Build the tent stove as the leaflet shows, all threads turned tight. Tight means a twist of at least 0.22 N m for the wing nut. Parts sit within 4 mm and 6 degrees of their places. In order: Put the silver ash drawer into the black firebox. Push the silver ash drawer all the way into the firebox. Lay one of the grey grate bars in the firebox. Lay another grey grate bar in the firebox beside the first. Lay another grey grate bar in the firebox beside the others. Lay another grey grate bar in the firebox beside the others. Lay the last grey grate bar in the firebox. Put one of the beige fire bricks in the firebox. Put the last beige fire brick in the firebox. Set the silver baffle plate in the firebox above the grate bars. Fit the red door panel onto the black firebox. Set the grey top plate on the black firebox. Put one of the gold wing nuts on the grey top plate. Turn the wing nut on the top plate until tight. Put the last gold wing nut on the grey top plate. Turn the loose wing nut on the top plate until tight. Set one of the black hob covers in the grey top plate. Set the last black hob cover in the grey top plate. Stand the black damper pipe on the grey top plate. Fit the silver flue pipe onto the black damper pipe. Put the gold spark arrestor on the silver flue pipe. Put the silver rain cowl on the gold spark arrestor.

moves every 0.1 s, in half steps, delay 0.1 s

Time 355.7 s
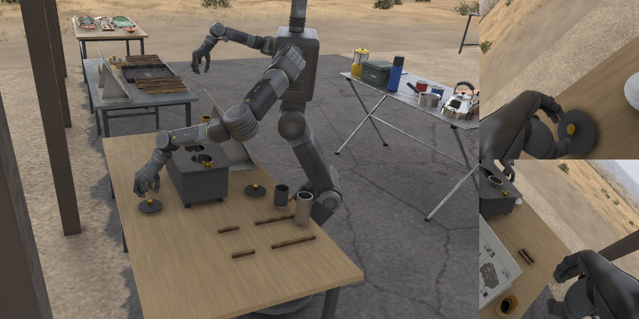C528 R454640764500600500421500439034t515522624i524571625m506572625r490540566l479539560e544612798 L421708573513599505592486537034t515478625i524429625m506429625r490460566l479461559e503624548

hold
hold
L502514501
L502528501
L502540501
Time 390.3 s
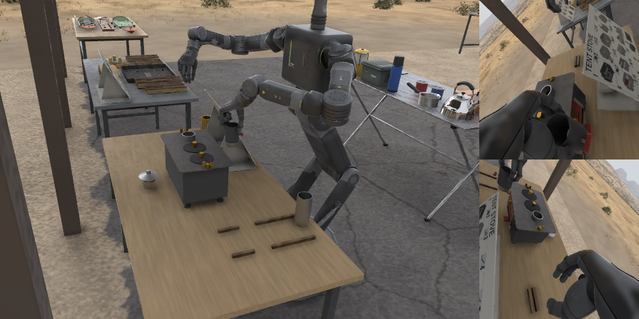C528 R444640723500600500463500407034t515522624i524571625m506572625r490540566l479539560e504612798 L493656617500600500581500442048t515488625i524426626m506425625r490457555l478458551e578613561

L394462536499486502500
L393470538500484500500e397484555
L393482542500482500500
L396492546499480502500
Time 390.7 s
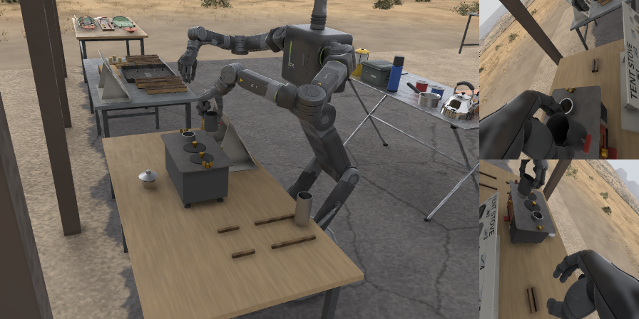C528 R444640723500600500463500407034t515522624i524571625m506572625r490540566l479539560e504612798 L472648624500600501587500450048t515488625i524426626m506425625r490457555l478458551e557611570

L406504549499478502500
L420510546501478503500
L454510529501486503500
L483506511
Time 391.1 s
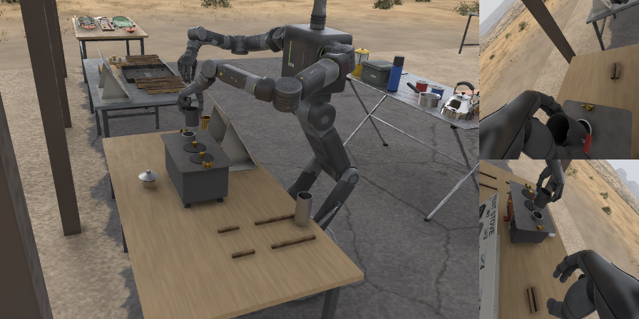C528 R444641723500600500463500407034t515522624i524571625m506572625r490540566l479539560e504612798 L453648634500600501593500463048t515488625i524426626m506425625r490457555l478458551e541610583

L501500496499498502500
hold
hold
L504510501
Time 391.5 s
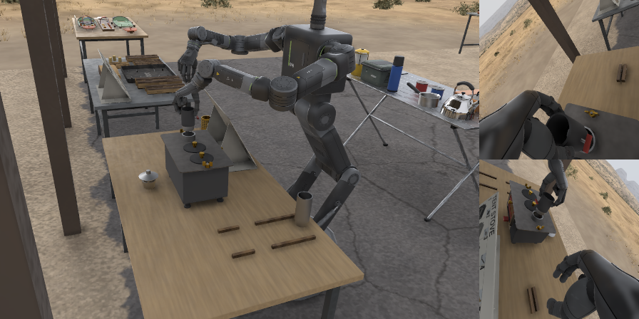C528 R444640723500600500463500407034t515522624i524571625m506572625r490540566l479539560e504612798 L450649635499600501594501466048t515488625i524426626m506425625r490457555l478458551e540610585

L506522502498498499500
L506528502
L504522500
L504522500
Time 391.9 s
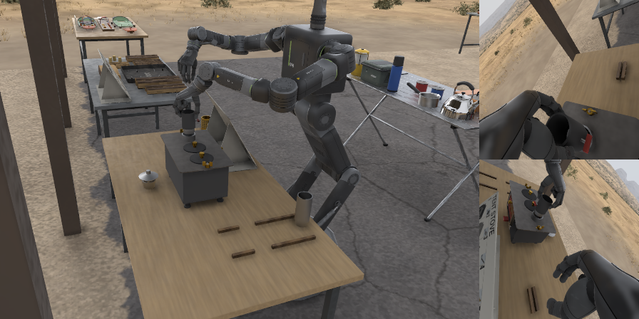C528 R444640723500600500463500407034t515522624i524571625m506572625r490540566l479539560e504612798 L450653635500600500594500466048t515488625i524426626m506425625r490457555l478458551e540612585

L503522497
L503524499
L503522499
L504514500
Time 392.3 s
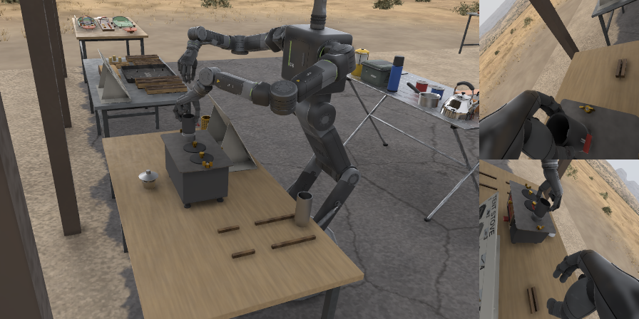C528 R444640723500600500463500407034t515522624i524571625m506572625r490540566l479539560e504612798 L450658635500600500594500467048t515488625i524426626m506425625r490457555l478458551e540615586

hold
hold
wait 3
L505496498
hold
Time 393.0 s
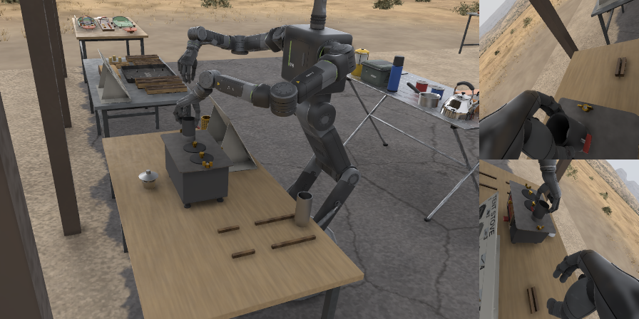C528 R444640723500600500463500407034t515522624i524571625m506572625r490540566l479539560e504612798 L451660635500600500594500466048t515488625i524426626m506425625r490457555l478458551e541616586

L505496498
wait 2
Lt501483498i499510498m500508498
Lt500501500i500501500m500501500
Li500499500m500499500
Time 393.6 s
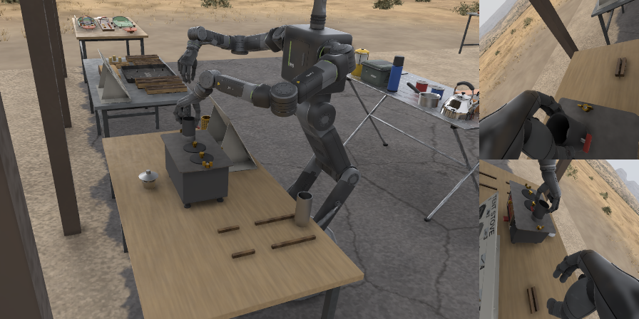C528 R444640723500600500463500407034t515522624i524571625m506572625r490540566l479539560e504612798 L451660635499600500594501466049t515488625i524425626m506424625r490457555l478458551e541616586

Lt500501500i500499500m500499500
Lt500501500i500498500m500498500
Lt500502500i500498500m500498500
Lt500505500i499490500m500492500r500502504l500501503
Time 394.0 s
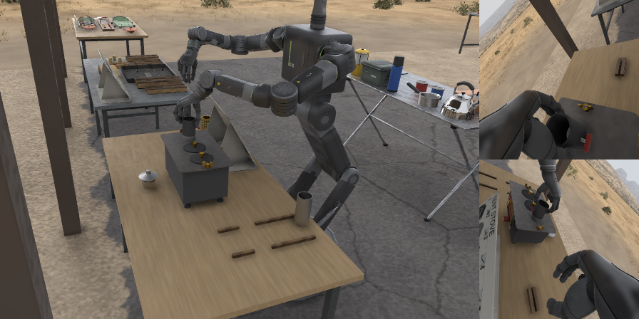C528 R444640723500600500463500407034t515522624i524571625m506572625r490540566l479539560e504612798 L451659635500600500594500467054t515491625i524422626m506422625r490457555l478458551e541616585

Lt500507500i499488500m500489500r500501503
L503498499t500504500r500502506l501502506
Lt500501500m500496500r500501504l500501503
L503490499
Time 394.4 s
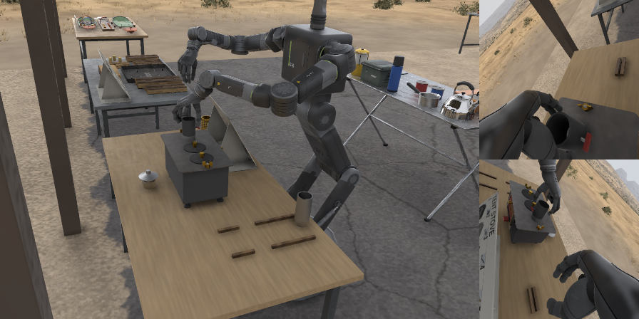C528 R444640723500600500463500407034t515522624i524571625m506572625r490540566l479539560e504612798 L451660635500600500594500466071t515497625i524411626m506411625r490459561l478460555e541616586

L503478499r500500502l500500502
L503460499r500500502e495476496
L503450499r500500502
L503446499i500501500r500500502l501500501
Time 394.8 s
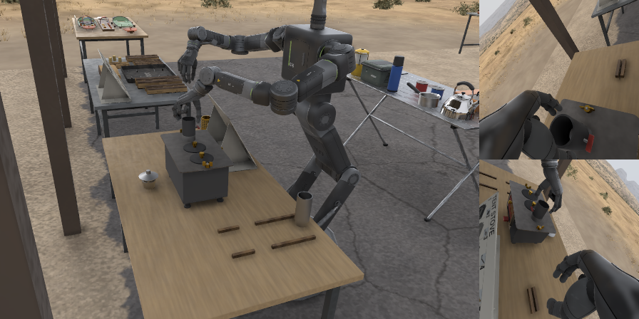C528 R444640723500600500463500407034t515522624i524571625m506572625r490540566l479539560e504612798 L451655635500600500594500466071t515496625i524410626m506411625r490459564l478460558e541614585

L503454499r500500502l501500501
L503464499
Ll500501501
hold
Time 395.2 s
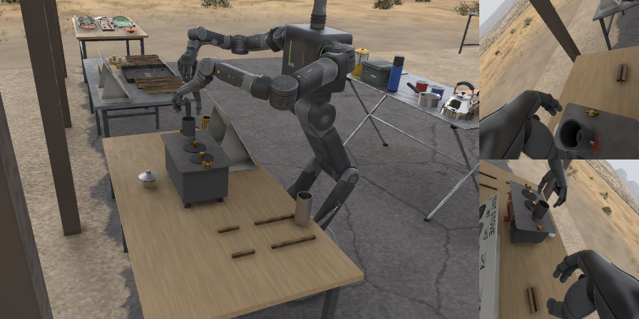C528 R444640723500600500463500407034t515522624i524571625m506572625r490540566l479539560e504612798 L451647635500600500594500466071t515496625i523411626m506411625r490459566l479460559e540609584

hold
L532496474500508500500t500501500i500498500m500498500
L563496449500516500500
L588500429500520500500t500501500
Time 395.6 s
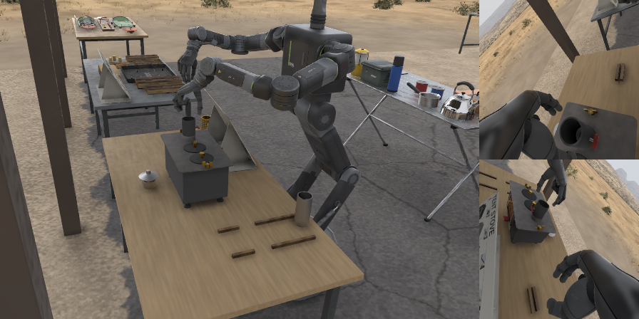C528 R444641724500600500463500407034t515522624i524571625m506572625r490540566l479539560e504612798 L454647633500600500593500464072t515497625i524410626m506410625r490459566l478461560e541609583

L594508429500522500500
L598514431500522500500e593504433
L599520433501522498500
L596524434501522498500
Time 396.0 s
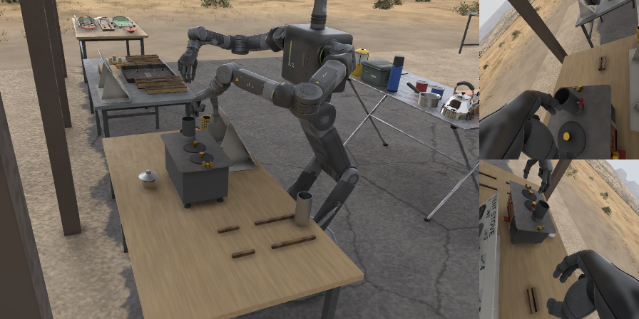C528 R444640723500600500463500407034t515522624i524571625m506572625r490540566l479539560e504612798 L472649619499600500587501451073t515497625i524409626m506409625r490459566l478461560e557611570

L596526436501522498500
L595528438500522500500
L597530437501520498500
L597532437501520498500
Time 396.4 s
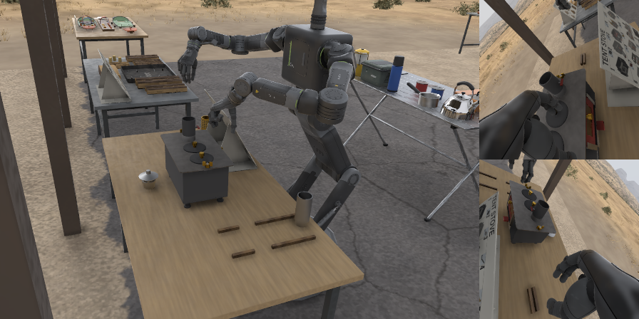C528 R444640723500600500463500407034t515522624i524571625m506572625r490540566l479539560e504612798 L490654607499600500579500438073t515497625i524409626m506409625r490459566l478461560e577611561

L597532437501520498500
L597534439500520500500
L592534439500518500500
L594536440500518500500
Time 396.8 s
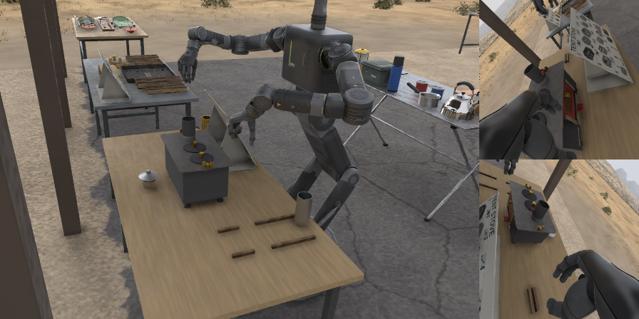C528 R444640723500600500463500407034t515522624i524571625m506572625r490540566l479539560e504612798 L509661596499600500570500429073t515497625i524409626m506409625r490459566l478461560e596610557

L592536439501520498500
L593536437501520498500
L591538437498520499500
L591538437498518499500
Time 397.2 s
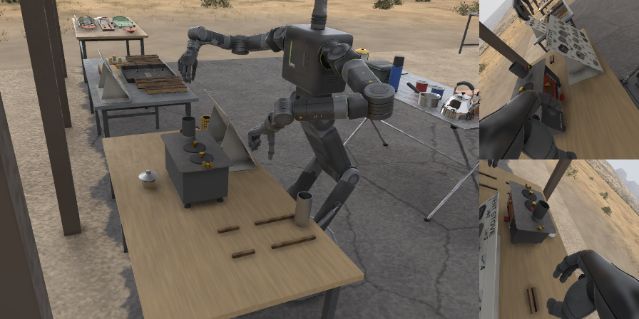C528 R444640723500600500463500407034t515522624i524571625m506572625r490540566l479539560e504612798 L527668584500600500561500420073t515497625i524409626m506409625r490459566l478461560e612605557

L589538436500518500500
L589536436500518500500
L588536433500518500500
L589536432499518497500
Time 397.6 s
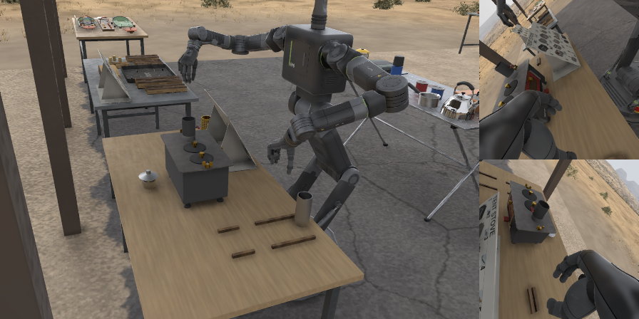C528 R444640723500600500463500407034t515522624i524571625m506572625r490540566l479539560e504612798 L545676571499600500551500414073t515497625i524409626m506409625r490459566l478461560e623598558

L584536432499518497500
L577532435500518500500
L564526439500514500500
L540514462
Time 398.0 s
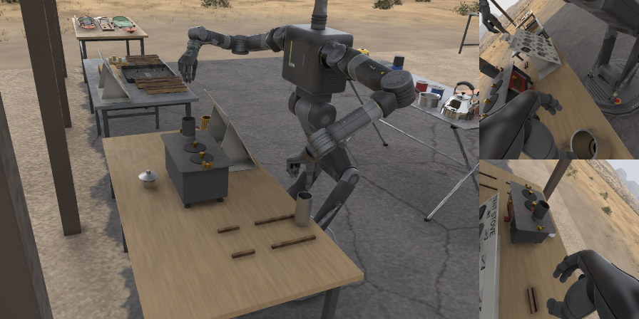C528 R444640723500600500463500407034t515522624i524571625m506572625r490540566l479539560e504612798 L561682558500600500540500408073t515497625i524409626m506409625r490459566l478461560e627594559

L517506485498504499500
hold
hold
hold
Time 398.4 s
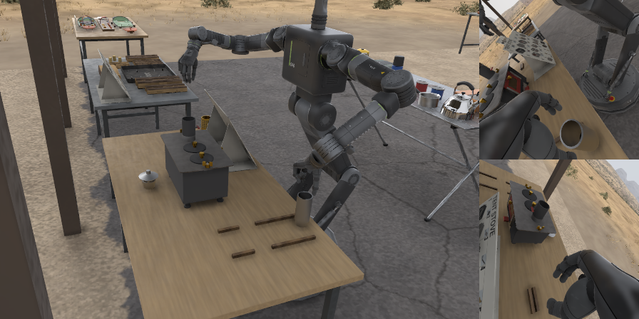C528 R444640723500600500463500407034t515522624i524571625m506572625r490540566l479539560e504612798 L565684555500600500538500407073t515497625i524409626m506409625r490459566l478461560e628594559

hold
hold
L497498503
L495498502
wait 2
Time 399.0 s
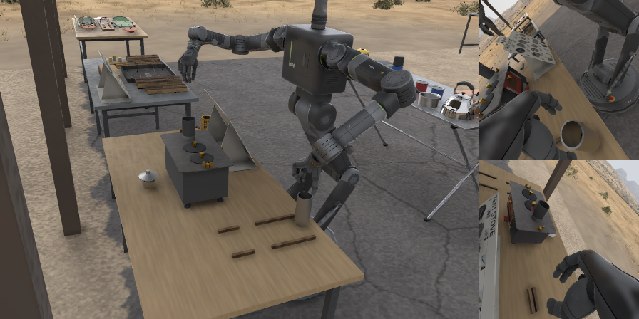C528 R444640723500600500463500407034t515522624i524571625m506572625r490540566l479539560e504612798 L564684555500600499538500407073t515497625i524409626m506409625r490459566l478461560e627594559

hold
L500514500
L502530501
L502542501
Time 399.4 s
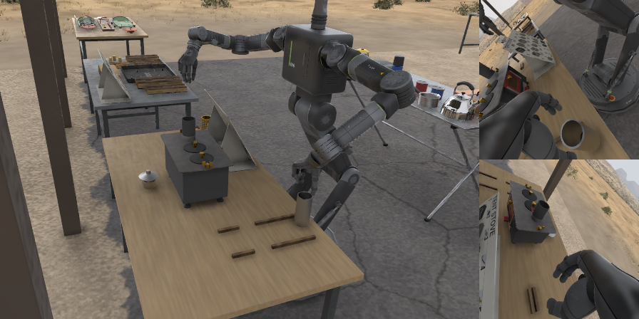C528 R444640723500600500463500407034t515522624i524571625m506572625r490540566l479539560e504612798 L564685555500600499538499407073t515497625i524409626m506409625r490459566l478461560e627595559

L500542500
L500540500
L499538502
L499532502
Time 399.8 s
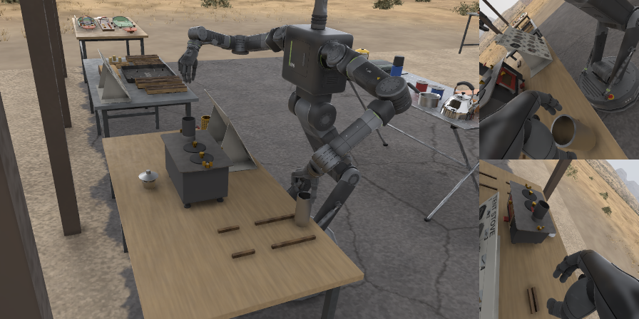C528 R444640723500600500463500407034t515522624i524571625m506572625r490540566l479539560e504612798 L564694555500600500538500407073t515497625i524409626m506409625r490459566l478461560e625600559

L499526502
L500514500
L500506500501500498500
hold
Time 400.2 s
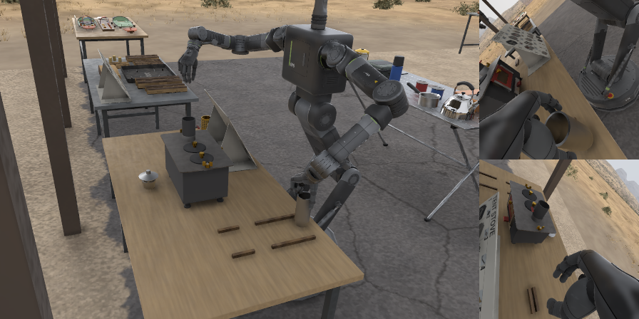C528 R444640723500600500463500407034t515522624i524571625m506572625r490540566l479539560e504612798 L564698555500600500538500407073t515497625i524409626m506409625r490459566l478461560e623603559

hold
hold
Lt500496500i500503500m500505500
hold
Lt500496500m500505500
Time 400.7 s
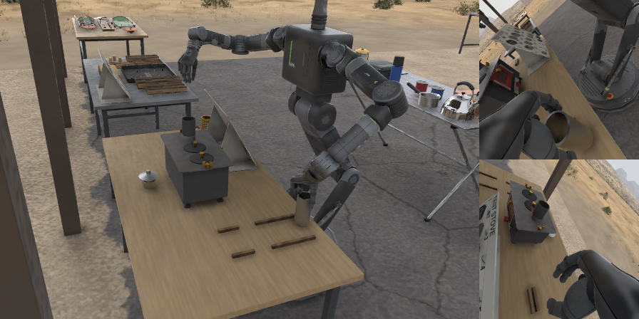C528 R444640723500600500463500407034t515522624i524571625m506572625r490540566l479539560e504612798 L564699555501600500538500407069t515495625i523411626m506412625r490459566l478461560e622603559

Lt500496500i500503500m500505500
Lm500505500
Lt500496500i500503500m500505500
Lt500497500i500503500m500505500
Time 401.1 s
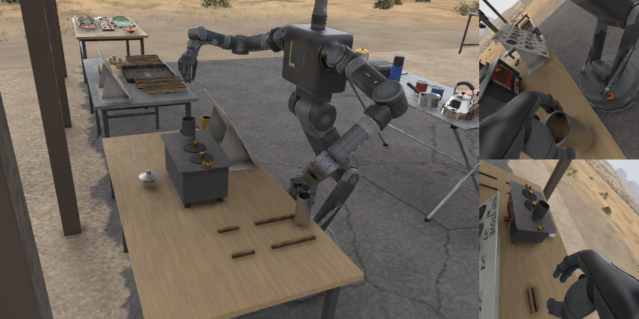C528 R444640723500600500463500407034t515522624i524571625m506572625r490540566l479539560e504612798 L564699555501600500538500407060t515491625i523414626m506418625r490459566l478461560e622603559

Lt500496500i500503500m500505500
Lt500496500i500503500m500505500
Lt500501500i500504500m501500500
Li500504500
Li500505500
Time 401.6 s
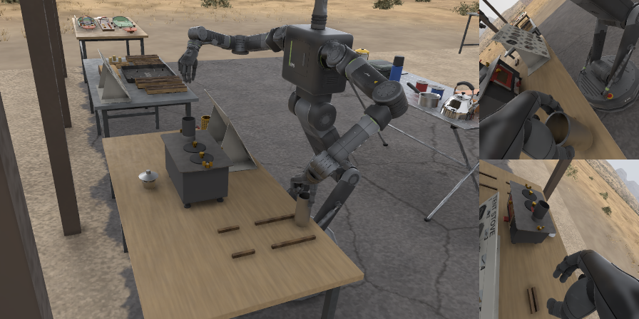C528 R444640723500600500463500407034t515522624i524571625m506572625r490540566l479539560e504612798 L564698555501600500538500407054t515489625i523419626m506422626r490459566l478461560e622603559

Li500505500m499500500
Li500503500
Lt501488499i500505499m499506499r500500499l501499499
Lt502475496i499511498m500512497r500500497l501500497
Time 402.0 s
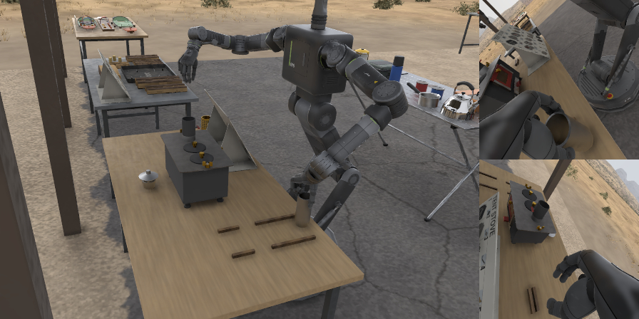C528 R444640723500600500463500407034t515522624i524571625m506572625r490540566l479539560e504612798 L564699555501600500538500407053t515490625i524423626m506421626r490459566l478461559e622603559

Lt502467493i499516497m500515496l501500497
Li498516496r500500497
L499494502t502467492i498519496m500517495r500500497l501500497
L499490502
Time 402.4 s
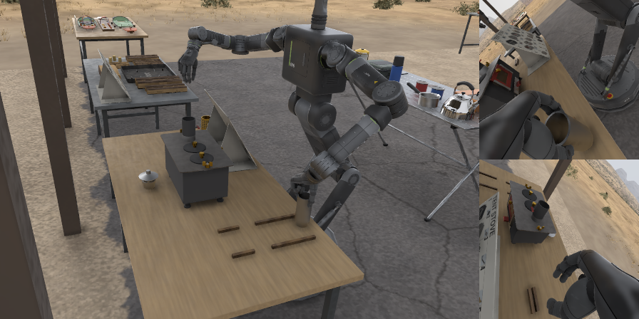C528 R444640723500600500463500407034t515522624i524571625m506572625r490540566l479539560e504612798 L564699555501600500538500407048t515487624i524424625m506424625r490460562l479461556e622603559

L500478500r500500497l500500498
L500466500l500500498
L500456500r500499497l500499498
L499452502
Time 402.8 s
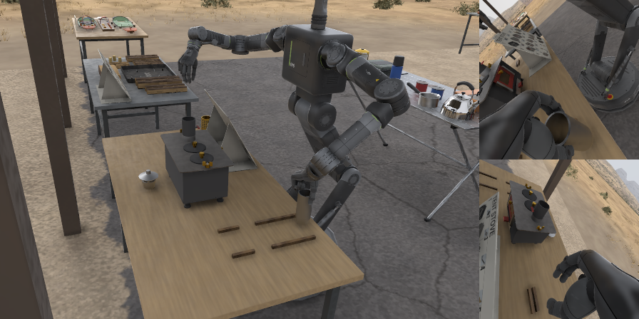C528 R444640723500600500463500407034t515522624i524571625m506572625r490540566l479539560e504612798 L564694555501600500538500407048t515487624i524424625m506424625r490460559l479461553e624601559

L500460500
Lt503467492r499499498l500499499
hold
hold
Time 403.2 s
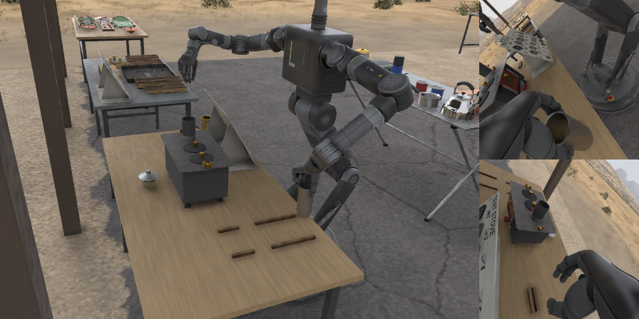C528 R444640723500600500463500407034t515522624i524571625m506572625r490540566l479539560e504612798 L564688555501600500538499407048t515487624i524424625m506424625r490458557l479459552e626597559

L469482518500488500500r500498499l500499499
L439466536500478500500
L414450550499470502500
L411446553500468500500
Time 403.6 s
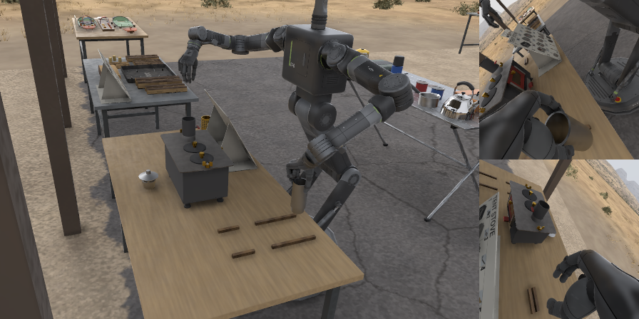C528 R444640723500600500463500407034t515522624i524571625m506572625r490540566l479539560e504612798 L557685559501600500546500411048t515487624i524424625m506424625r490457556l478458551e626597559

L412442556500468500500
L414442557500470500500
L416442555500472500500e477504493
L416440557502472501500
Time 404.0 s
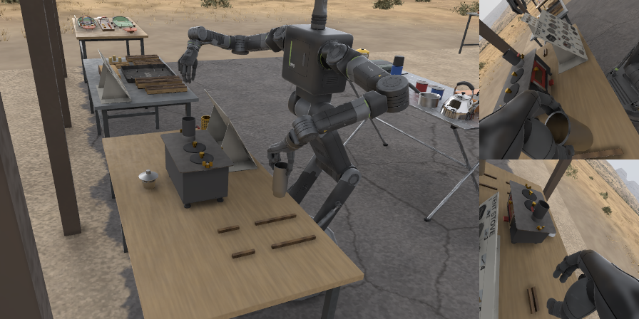C528 R444640723500600500463500407034t515522624i524571625m506572625r490540566l479539560e504612798 L540674569501600500563499423048t515487624i524424625m506424625r490457556l478458550e623598558

L417436558499474502500
L421438559500476500500
L421436559500476500500
L421436559502478501500
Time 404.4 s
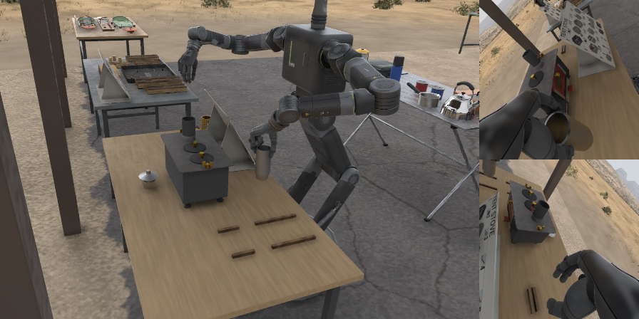C528 R444640723500600500463500407034t515522624i524571625m506572625r490540566l479539560e504612798 L524663580501600500575499434048t515487624i524424625m506424625r490457556l478458550e616600557

L422436562500478500500
L423436560500480500500
L424434563500480500500
L424436563500480500500
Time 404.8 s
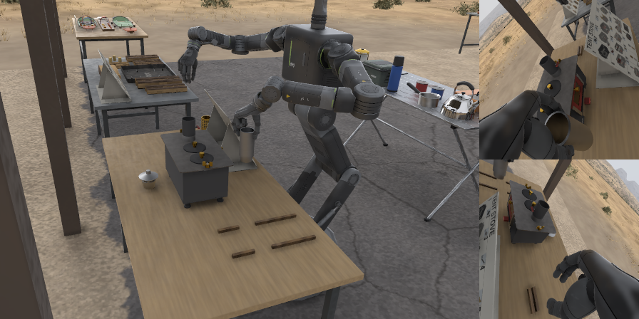C528 R444640723500600500463500407034t515522624i524571625m506572625r490540566l479539560e504612798 L508650592501600500584499446048t515487624i524424625m506424625r490457556l478458550e603605556

L423436565499482502500e402496509
L424438563499482502500e400492515
L423440565500484500500e397492522
L423442567502484501500e393490532
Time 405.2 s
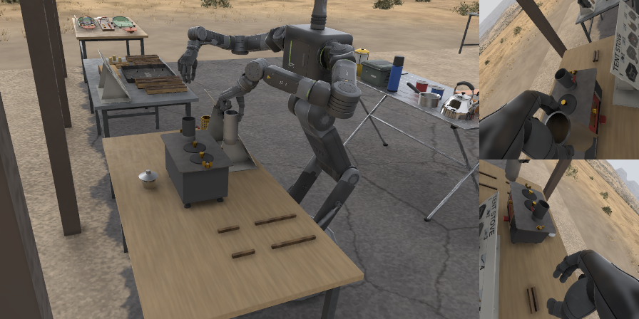C528 R444640723500600500463500407034t515522624i524571625m506572625r490540566l479539560e504612798 L493639604501600499590499456048t515487624i524424625m506424625r490457556l478458550e584605557

L421446566500484500500e396484537
L421452566499482502500e397480544
L418456567500482500500e395478554
L416462568499482502500e399476562
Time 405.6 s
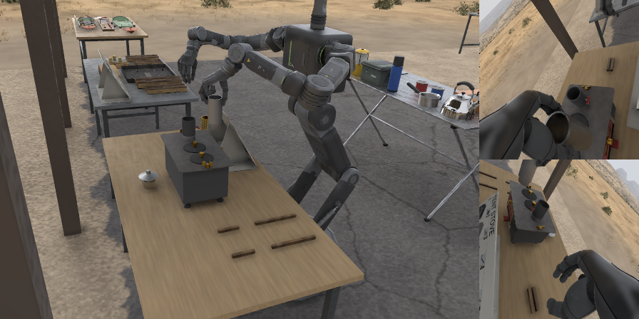C528 R444641723500600500463500407034t515522624i524571625m506572625r490540566l479539560e504612798 L476629617501600500594499467048t515487624i524424625m506424625r490457556l478458550e563602564

L412470567499480502500e405478568
L411480564499480502500e412478573
L416492555500480500500
L426500546499482502500
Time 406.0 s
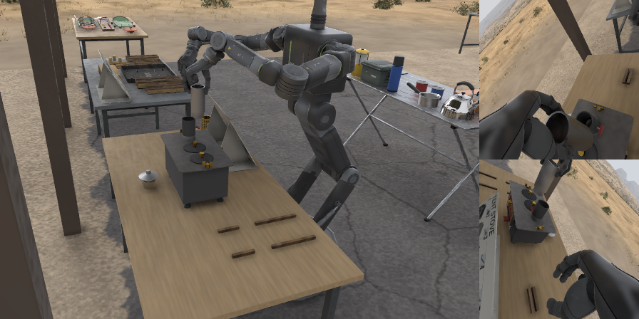C528 R444640723500600500463500407034t515522624i524571625m506572625r490540566l479539560e504612798 L459624630501600500598499479048t515487624i524424625m506424625r490457556l478458550e544598577

L455502528499488502500
L483500511t504467492
hold
hold
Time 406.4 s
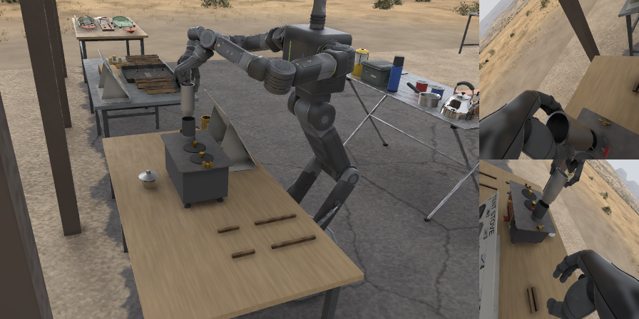C528 R444641723500600500463500407034t515522624i524571625m506572625r490540566l479539560e504612798 L450625635501600499599499486048t516487624i524424625m506424625r490457556l478458550e536596586

hold
hold
hold
L504496500
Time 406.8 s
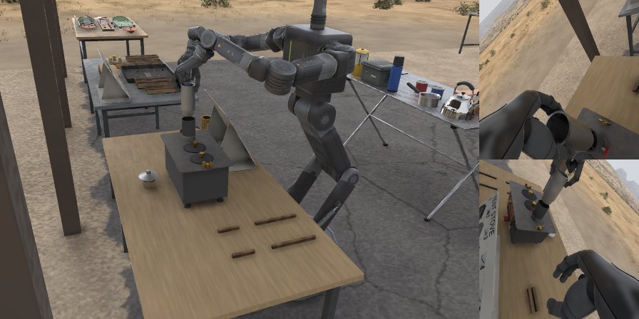C528 R444640723500600500463500407034t515522624i524571625m506572625r490540566l479539560e504612798 L450625635501600500599499486048t517487625i524424625m506424625r490457556l478458550e536596586

L505496498
hold
hold
Lt501467492m500515496
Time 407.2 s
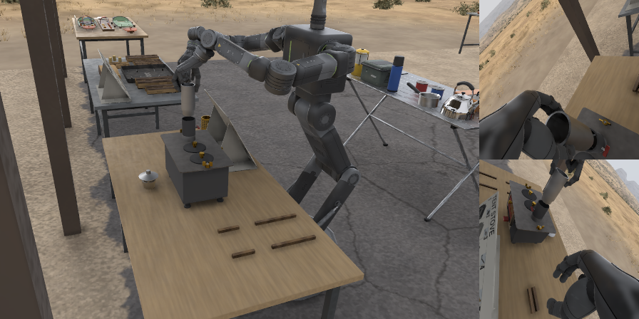C528 R444640723500600500463500407034t515522624i524571625m506572625r490540566l479539560e504612798 L451625635501600500599499486048t517487625i524424625m506424625r490457556l478458550e536596586

hold
L504502500
L506512500499500502500
L508520501499500504500
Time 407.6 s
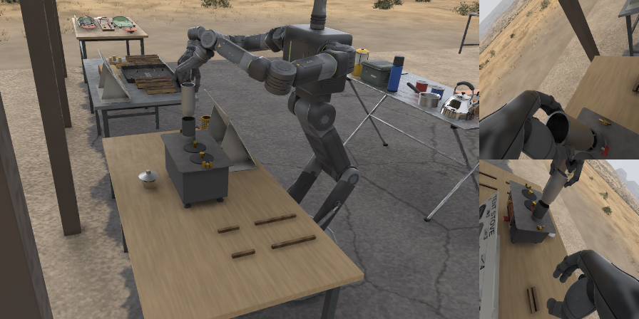C528 R444640723500600500463500407034t515522624i524571625m506572625r490540566l479539560e504612798 L451625635501600499599499486048t516487624i524424625m506424625r490457556l478458550e536596586

L507520498
L505520498
L503522499
L502524501
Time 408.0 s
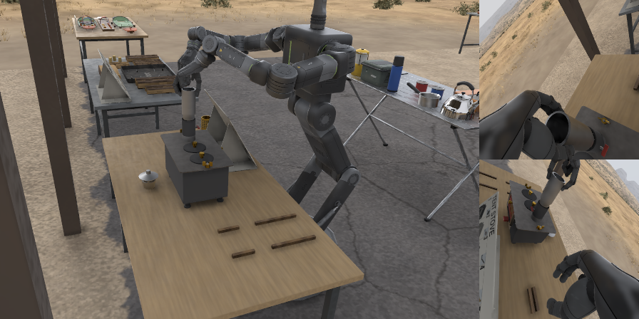C528 R444640723500600500463500407034t515522624i524571625m506572625r490540566l479539560e504612798 L451630635499600499599500486048t516487624i524424625m506424625r490457556l478458550e537599585

L502522501
L502516501
L503506499
hold
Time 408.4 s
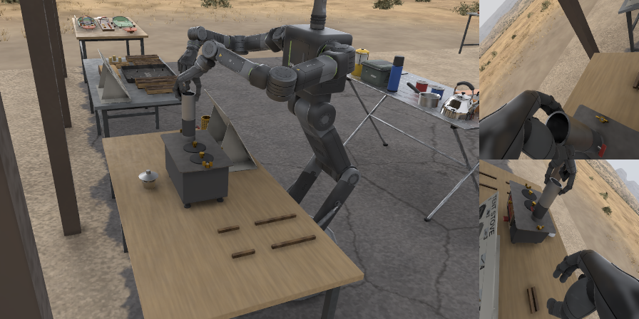C528 R444640723500600500463500407034t515522624i524571625m506572625r490540566l479539560e504612798 L451634635499600499599500486048t516487624i524424625m506424625r490457556l478458550e537602585

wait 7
Lt500483498i498509499m500508498
Lt499500500i500501500m500501500
Lt500501500i500499500m500499500
Lt500501500i500498500m500498500
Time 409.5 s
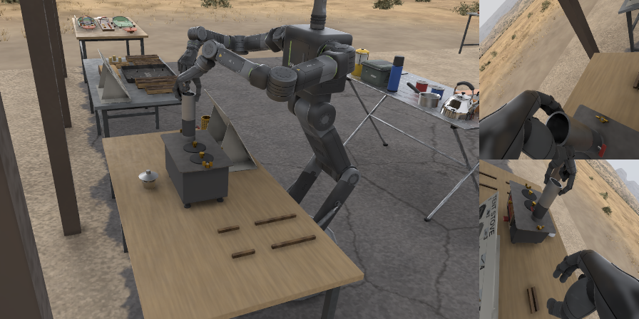C528 R444640723500600500463500407034t515522624i524571625m506572625r490540566l479539560e504612798 L451634635499600499599500486051t516489625i524423626m506424626r490457556l478458550e537602585

Lt501501500i500498500m500498500
Lt500502500i500498500m500498500
Lt500506500i500493500m500492500r500502504l500501503
Lt499507500i500490500m500489500
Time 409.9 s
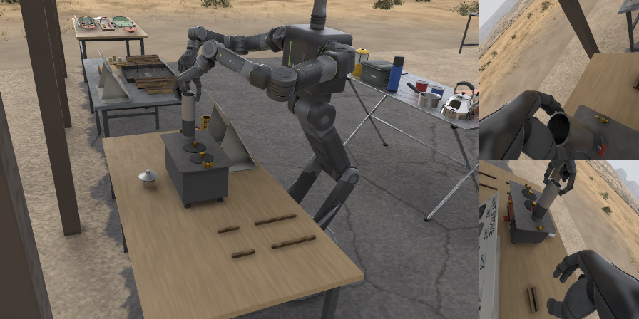C528 R444640723500600500463500407034t515522624i524571625m506572625r490540566l479539560e504612798 L451634635499600499599501486056t516491625i525420626m506421626r490457556l478458551e537602585

Lt499504500i499492500r500502507l501502506
Lr500500504l500501503
L503490497r500500503
L505478498r500500502l500500502
